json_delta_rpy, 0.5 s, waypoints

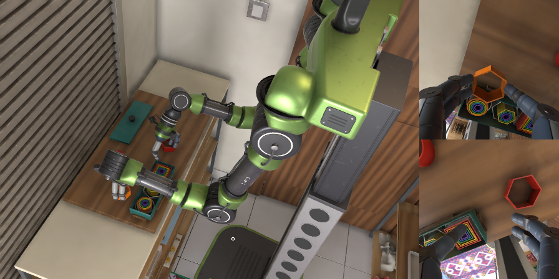R 483 18 937, 0 -2 -100, -21 -98 2, 71, tips 0 -45 145, 12 43 146, -12 43 147. L 522 251 942, 0 2 -100, 40 -92 -2, 47, tips 0 32 145, 12 -32 147, -12 -32 147. Base. Camera 5 901 2162, 22 -62 -75, -89 -44 11

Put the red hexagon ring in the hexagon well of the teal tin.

{"right": {"position": {"x": 26.3, "y": -79.4, "z": -12.8}, "rotation": {"roll": -0.2, "pitch": -0.1, "yaw": -22.8}, "grip": 0.57, "thumb": {"thumb_x": 0.0, "thumb_y": -0.3, "thumb_z": 0.0}, "index": {"index_x": 0.0, "index_y": -0.1, "index_z": 0.0}, "middle": {"middle_x": 0.0, "middle_y": -0.1, "middle_z": 0.0}}, "left": {"position": {"x": -72.1, "y": -88.0, "z": -5.0}, "rotation": {"roll": -0.3, "pitch": -0.1, "yaw": 13.9}, "grip": 0.26, "thumb": {"thumb_x": 0.0, "thumb_y": -8.6, "thumb_z": -1.8}, "index": {"index_x": 0.0, "index_y": 7.0, "index_z": -1.0}, "middle": {"middle_x": 0.0, "middle_y": 8.0, "middle_z": -1.2}}}
